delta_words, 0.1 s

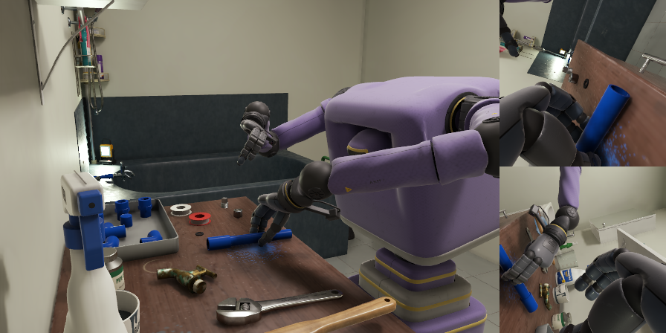R -12 195 920, -44 70 -56, 31 -47 -83, 42, tips 17 11 105, 26 69 107, 7 69 107. L 23 335 768, -48 88 -3, 32 15 -93, 21, tips 14 -19 106, 26 -55 106, 7 -55 106. Camera 1172, 0 23 97, 100 0 0

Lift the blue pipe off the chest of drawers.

R left 3 down 1 near 9 close 1t500500500i500500500m500500500 L down 4 away 1 tipaway 0 close 18t503494500i500505500m500505500
